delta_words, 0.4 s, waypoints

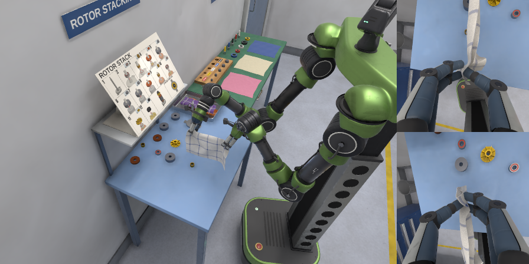R -10 928 945, -29 96 -5, 39 17 90, 0, tips 0 -5 142, 12 7 144, -12 6 144. L 155 927 865, -43 90 2, 37 15 92, 0, tips 0 6 141, 12 -6 144, -12 -7 144. Base. Camera 1153, 2 70 71, 100 -2 0

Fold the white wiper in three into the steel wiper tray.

R right 1 away 2 tipaway 0t500517491i500486493m500486493 L right 1 away 2 tipaway 0t500484491i500513493m500513494 B462387500
